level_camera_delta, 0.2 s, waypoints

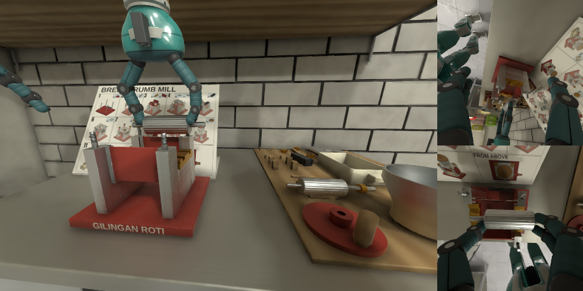R -96 11 272, 3 99 15, 100 -3 1, 78, tips 0 -49 146, 12 47 147, -12 45 147. L -331 -8 220, 41 91 9, -22 0 98, 126, tips 0 75 146, 12 -74 147, -12 -74 147. Base. Head -20 14. Camera 188, 0 24 97, 100 0 0

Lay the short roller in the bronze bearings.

R473499505501500500486t500536493i500471496m500472495 L500500500500500500499i500499500m500501500 B500500500
